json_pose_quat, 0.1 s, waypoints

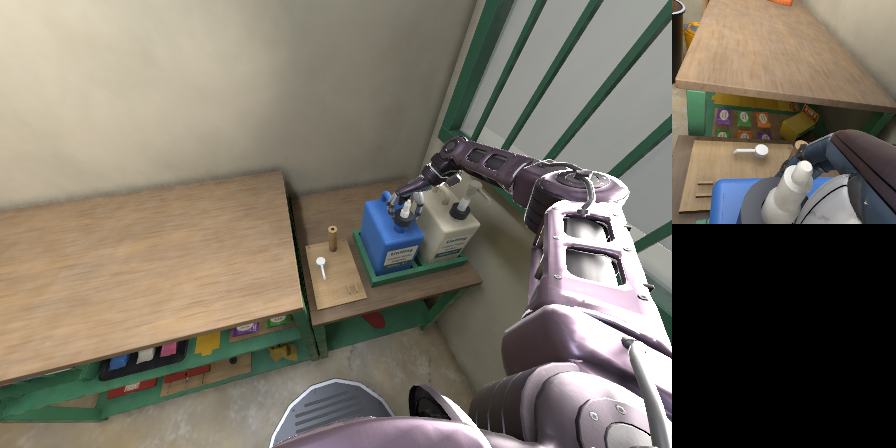R 500 -315 276, -35 12 -93, 53 85 -9, 44, tips 13 10 104, 20 67 105, 5 68 105, -9 36 47, -18 35 42. Base. Head -14 49. Camera 127 -22 736, 64 -16 -75, -25 -97 0
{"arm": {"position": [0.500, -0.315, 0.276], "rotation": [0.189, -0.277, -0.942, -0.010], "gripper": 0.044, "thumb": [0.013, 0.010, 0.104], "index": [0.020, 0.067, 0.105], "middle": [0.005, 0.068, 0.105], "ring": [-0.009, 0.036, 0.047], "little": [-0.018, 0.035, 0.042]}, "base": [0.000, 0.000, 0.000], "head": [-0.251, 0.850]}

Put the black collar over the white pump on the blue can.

{"arm": {"position": [0.500, -0.315, 0.273], "gripper": 0.030, "thumb": [0.014, 0.034, 0.099], "index": [0.019, 0.056, 0.104], "middle": [0.005, 0.057, 0.102], "ring": [-0.009, 0.035, 0.047], "little": [-0.018, 0.034, 0.043]}, "base": [0.000, 0.000, 0.001], "head": [-0.249, 0.843]}
